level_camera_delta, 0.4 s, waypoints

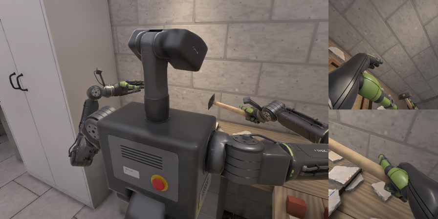R 382 455 837, -31 88 37, 42 -22 88, 0, tips 65 97 77, 22 34 65, 6 35 56, -11 33 52, -28 42 69. L -130 280 944, 99 0 -11, -11 -6 -99, 96, tips 15 12 123, 21 -106 124, 4 -106 125, -13 -107 122, -28 -104 102. Base. Camera 603, -1 41 91, 100 2 0

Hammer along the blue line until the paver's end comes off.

R486451506517503511500t500499502i500501496m500503499r500501497l500501499 L500500500 B500500500
